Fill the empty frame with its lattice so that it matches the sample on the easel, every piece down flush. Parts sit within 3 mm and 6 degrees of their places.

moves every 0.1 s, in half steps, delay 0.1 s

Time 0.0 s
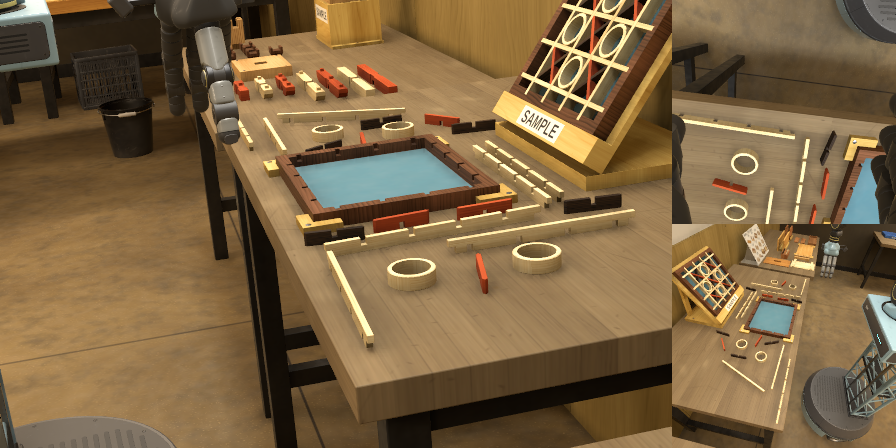C520 R458567548500600499470501595152t500408676i530590678m500590678r470590678e381420584

hold
Ri500503499r500503499
Ri500513494r500513494
Ri500520490r500520490
Ri500528482r500528482
Ri500522485r500522485
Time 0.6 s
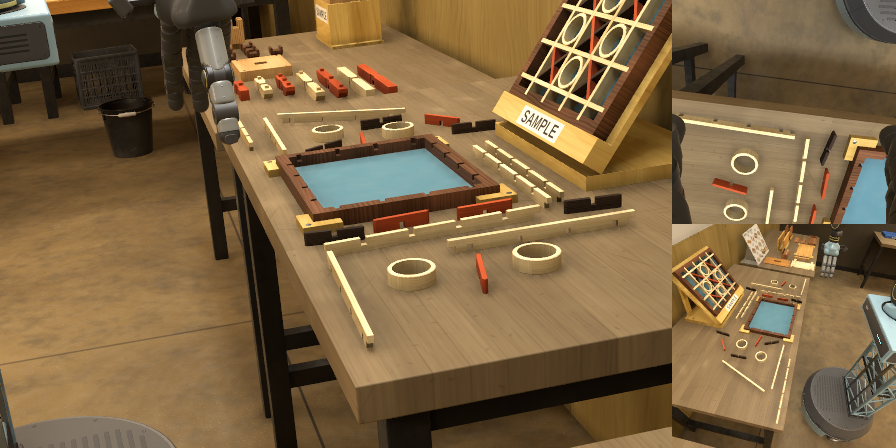C520 R458567548500600499469501595152t500408676i530605672m500590678r470605672e381420584

Ri500515489r500515489
Ri500508494r500508494
hold
hold
R513504507t500504500m500497500
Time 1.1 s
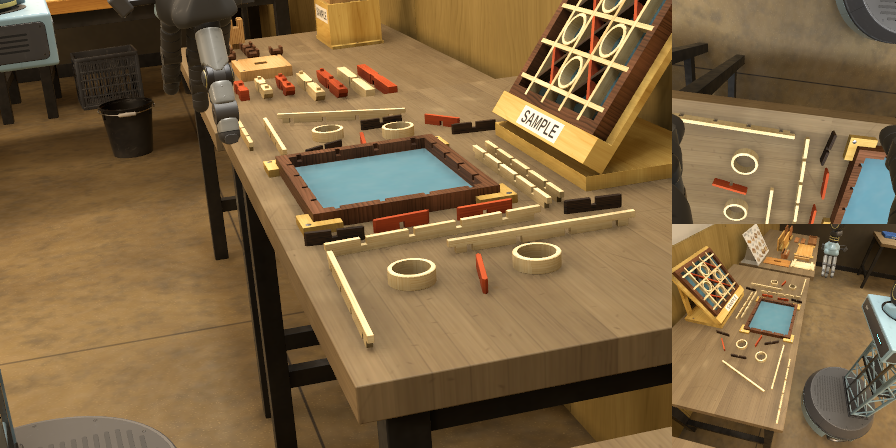C520 R458567548500600499469501595152t500407676i530624657m500590678r470624657e381420584

R531510518502500500500t500507500m500493500
R550518528t500510500m500490500
R561522534504502501500t500511500m500489500
R568524537504502501500t500510499m500490499
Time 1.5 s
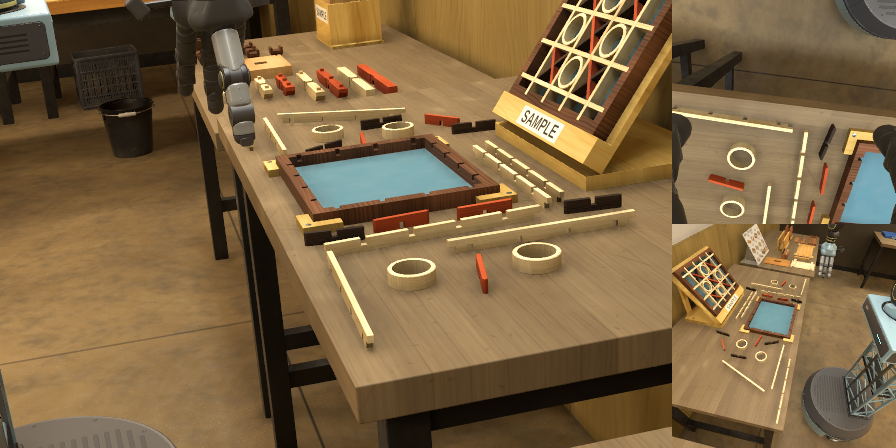C520 R464569551500600500469500595146t500414676i530623658m500583679r470623658e385422583

R568524537504500501500t500508499m500490499
R568524537504500501500t500506499m500490499
R568522537504500501500t500506500m500489500
R568524537504500501500t500507500m500489500
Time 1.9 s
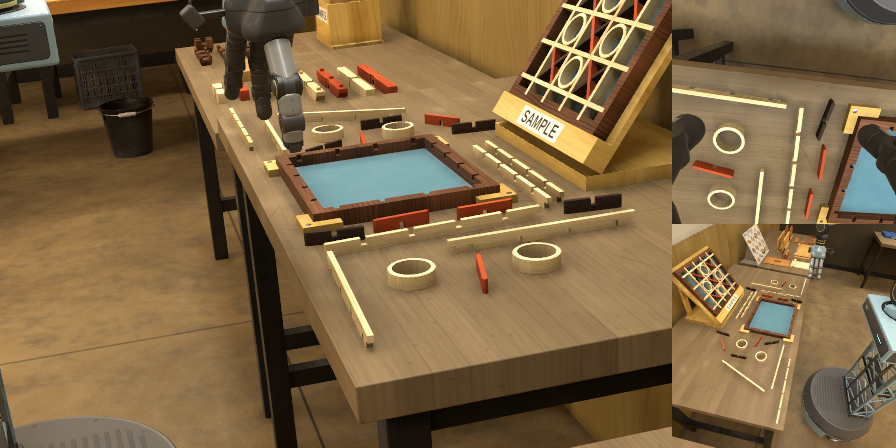C520 R478574558499600503470497595122t500425676i530623658m500570678r470623658e396428581

R568524537504500501500t500508500m500488500
R568524537t500508500m500488500
R568522537504502501500t500509500m500488500
R568524539t500509500m500488498
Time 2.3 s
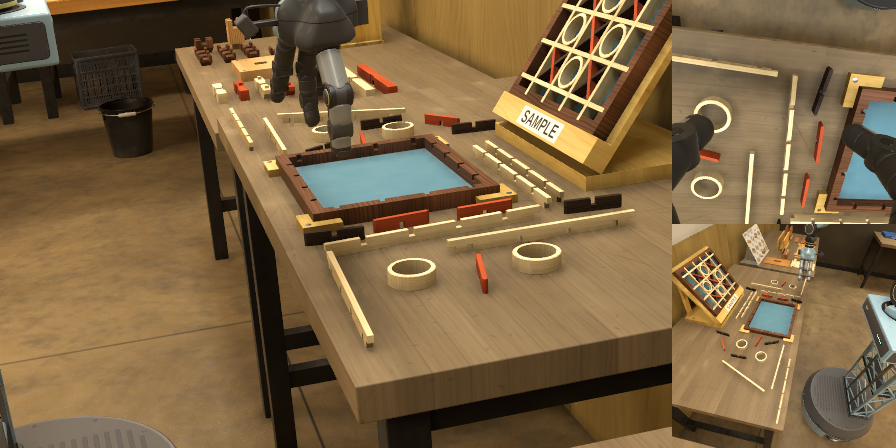C520 R492579566498600506470494595101t500432676i530623658m500556678r470623658e408435580

R566526537504500501500t500509500m500488492
R564530537504500501500t500509500m500488487
R565534535t500509500m500489485
R561540534502500498500t500509500m500490490
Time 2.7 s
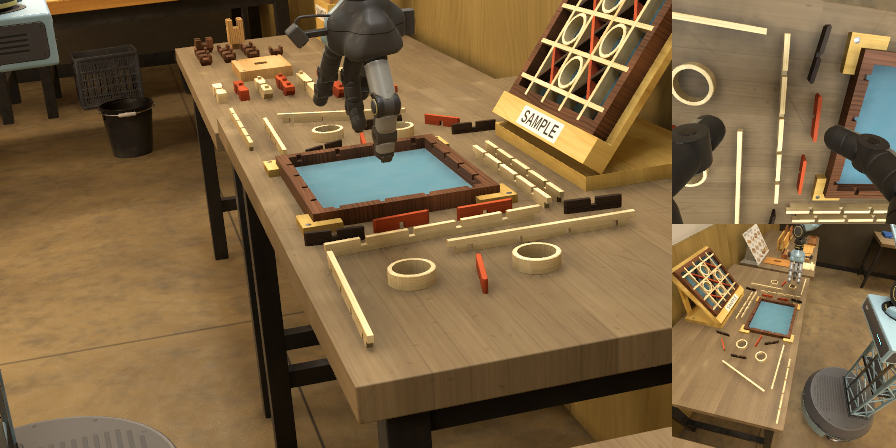C520 R506584574497600509471490595076t500441676i530623658m500540671r470623658e419444581

R557548531504500499500t500510497m500490495
R550556528504502501500t500511491m500490498e546562492
R543562522504502501500t500512487m500490499e544564492
R535568521t500511484m500490499
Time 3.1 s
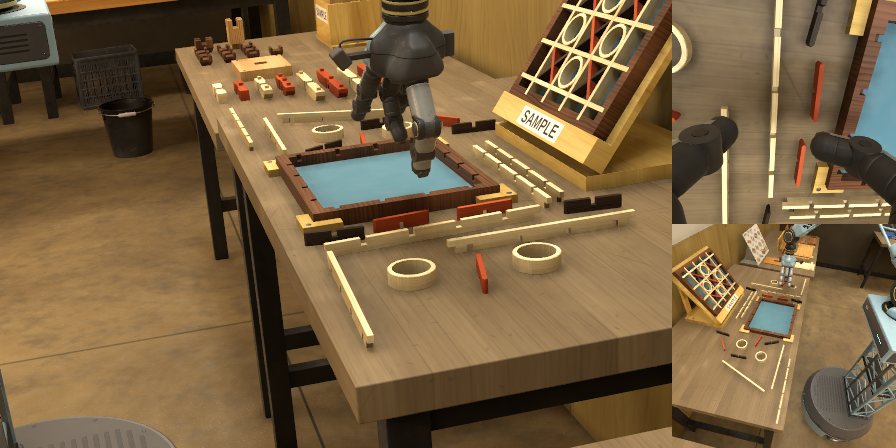C520 R518594580496599512472488595052t500453673i530623658m500528661r470623658e430455581

R524572515504500499500t500510489m500495500
R515568509t500509494m500495500
R508556501t500507498m500497500
R502534500t500506500
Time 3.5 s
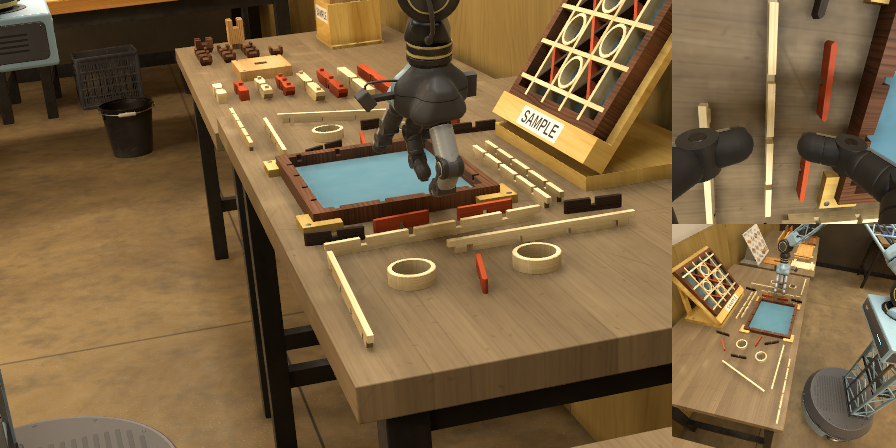C520 R524609583495599514472485595030t500467658i530623658m500520660r470623658e438468579

Rt500505501
Rt500507500
Rt500506500
Rt500505500
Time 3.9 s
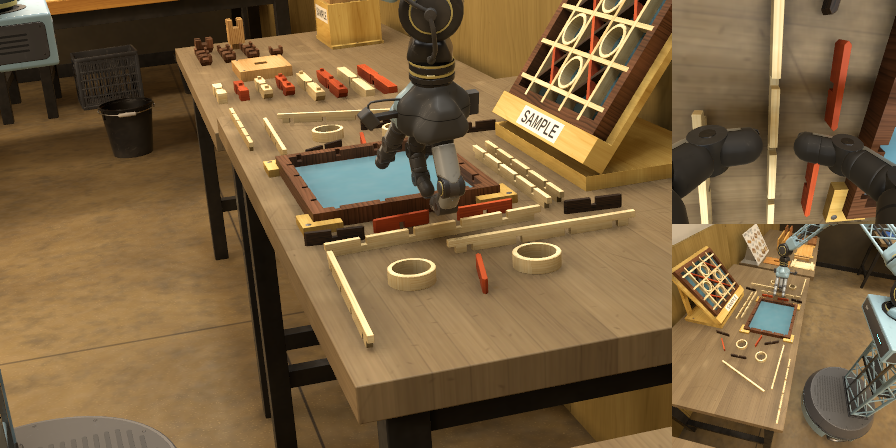C520 R524613583496599514472485595021t500473658i530623658m500517660r470623658e439471579

Rt500505500
Rt500500499
Rt500504497i500499500m500492496r500499500
Rt500502500i500501499m500499500r500501499
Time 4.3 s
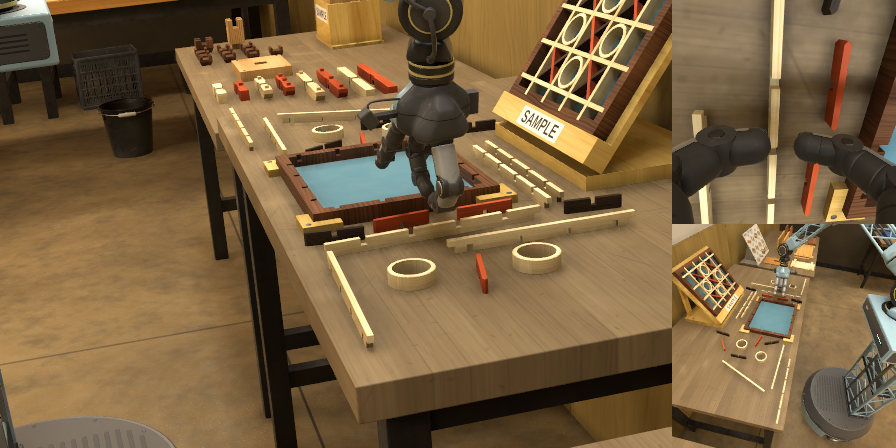C520 R524613583496599514472485595016t500478658i530623658m500517660r470623658e439471579

Rt500504499i500501499m500495498r500501499
Rt500508498i500499501m500491496r500499501
Rt500501501i500505496m500503502r500505496
hold
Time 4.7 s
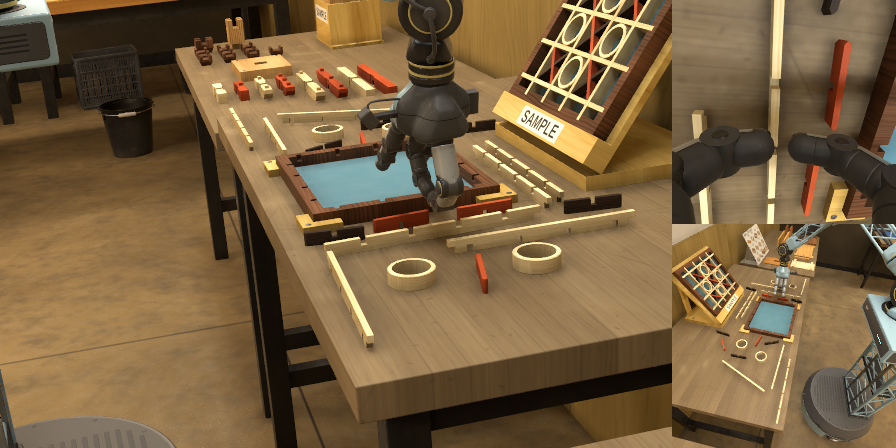C520 R524613583496599514472485595006t500482657i530621661m500511657r470621661e439471579

Ri500504496r500504496
R500508500t500498501i500503497m500504501r500503497
R500520500
R502528498i500504496r500504496
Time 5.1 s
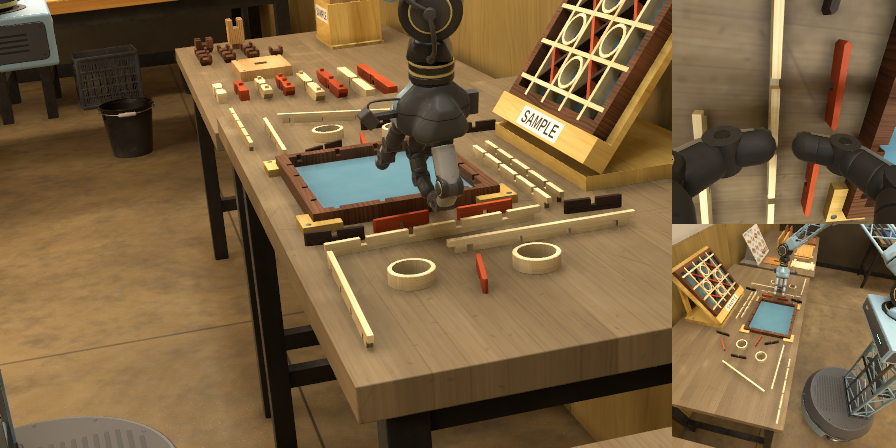C520 R524613583496599514472485595011t500482658i530622660m500516660r470622660e439471579

R502528498
R500520498
Ri500503497r500503497
hold
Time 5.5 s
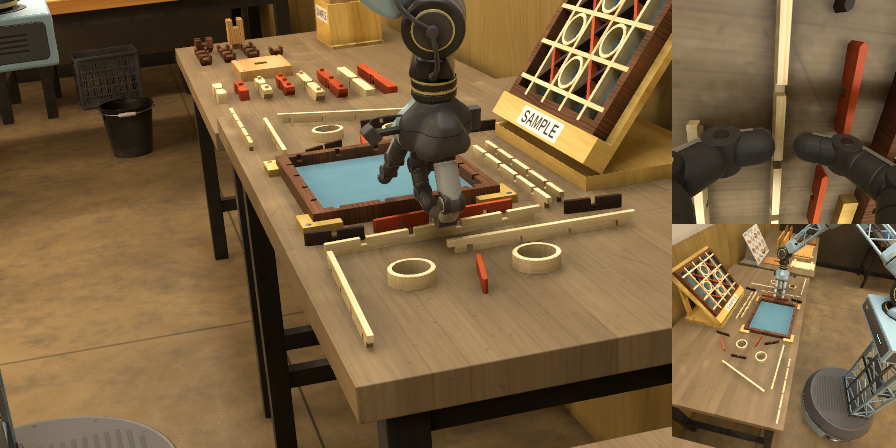C520 R525619583496599514472485595013t500481658i530622659m500517660r470622659e441475579

hold
R500502502
R500510502t500504500m500496500
R500518500t500505500m500495500
R500516500m500495500
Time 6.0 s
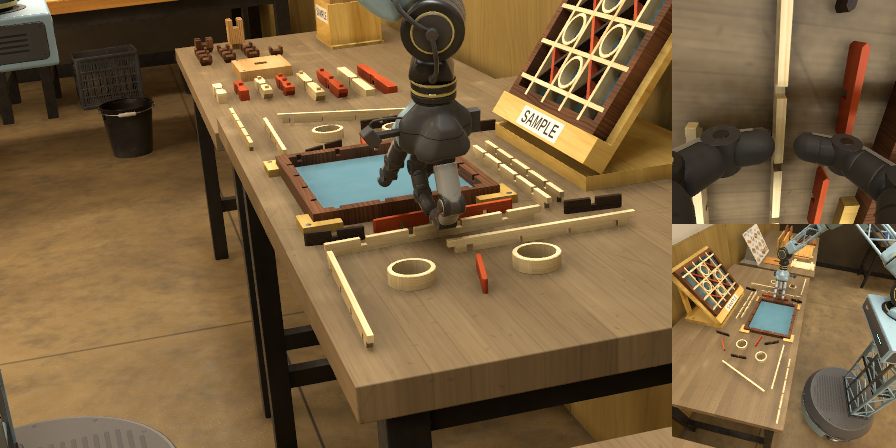C520 R525620583496599514472485595012t500481658i530621660m500517660r470621660e441475579

Rt500504500m500495500
Rt500504500m500495500
Rt500504500m500495500
Rt500499499m500499499
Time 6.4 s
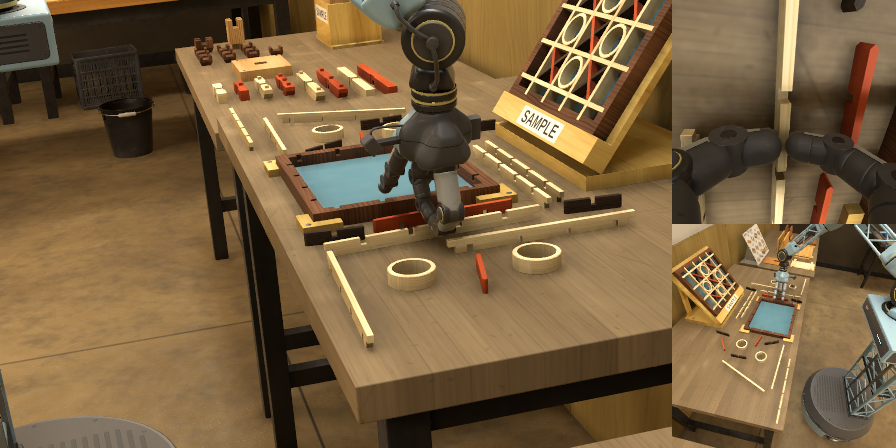C520 R525622583496599514472485595001t500486658i530621660m500511660r470621660e442477578

Rt500501498i500501499m500496497r500501499
Ri500498501r500498501
Rt500503498i500497503m500496498r500497503
R500494500t500503499i500498502r500498502
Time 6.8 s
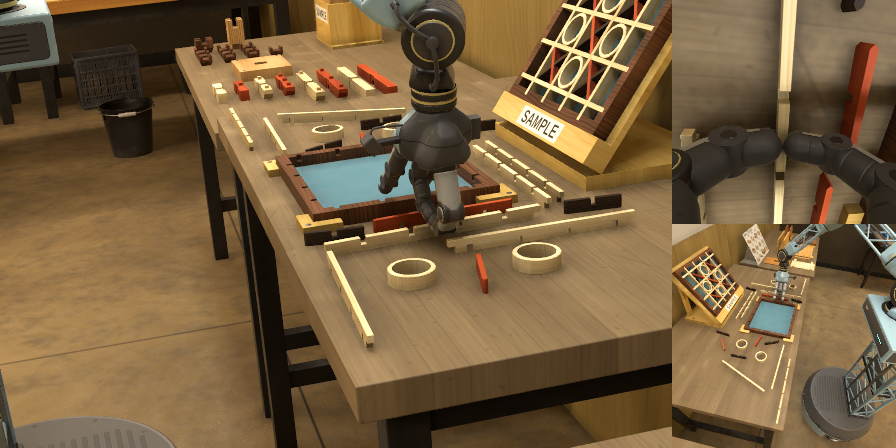C520 R525622583496599514472485595001t500486658i530619662m500510660r470619662e442477578

R500472500i500499500r500499500
R499450504500504500500
R496444524500520500500
R493452546500538500500
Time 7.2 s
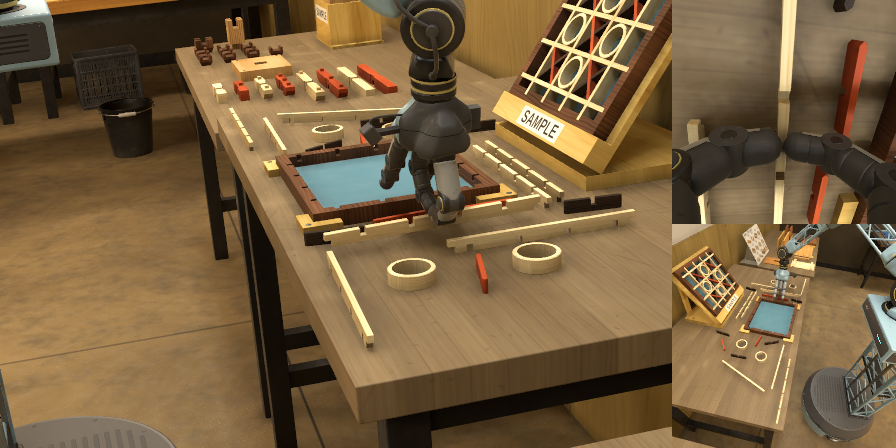C520 R525617583496599514473485595001t500486658i530613667m500510660r470613667e440473579

R492468564500548502500
R490480573500548502500
R489490577500548500500
R489492577500548500500
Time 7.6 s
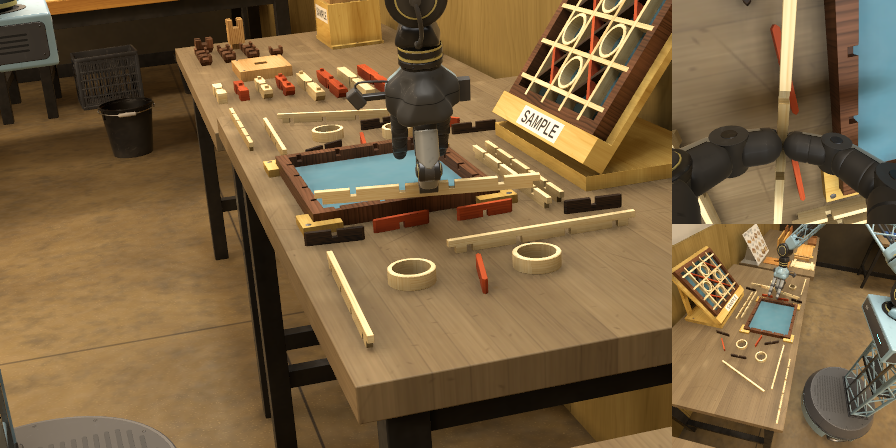C520 R523609595501599514503485599001t500486658i530610669m500510660r470610669e440461587

R490496575500550502500
R489498577500550502500
R489500577498548500500
R489498577498548500500
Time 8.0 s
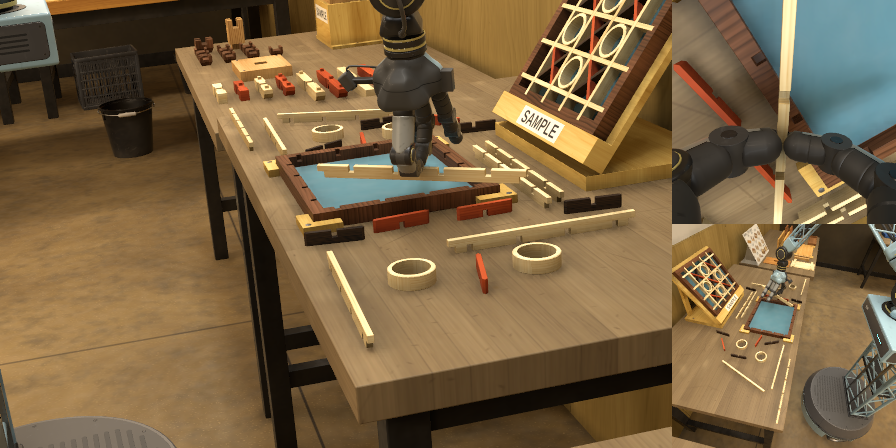C520 R521609611506599513538486591001t500486658i530610669m500510660r470610669e443452600

R489498577500548502500
R489500577500548502500
R487502577500548502500
R487502577498548502500
